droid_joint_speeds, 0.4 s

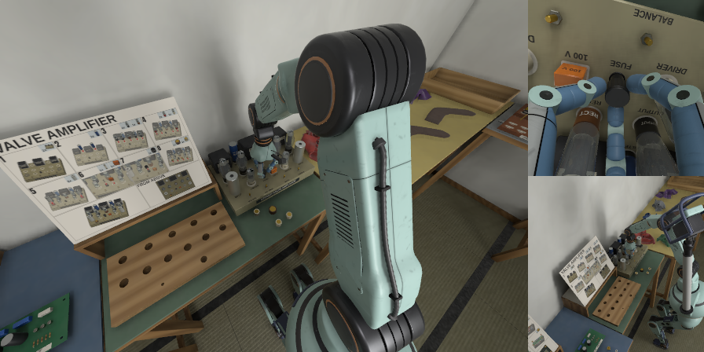R joints 10 18 102 2 50 -85, 451 -78 93, -1 0 -100, 27 96 0, 25, tips 0 -20 146, 19 9 147, -17 10 147. Torso joints 184. Base. Camera 43 170 629, 55 -34 -77, -52 -85 0

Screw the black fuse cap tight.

[0.00, 0.00, 0.01, 0.00, -0.01, -1.65, 0.79, 0.000, -0.002, 0.000, -0.001, 0.002, -0.001, -0.003, 0.002, 0.000, 0.000, 0.000, 0.000, 0.000]
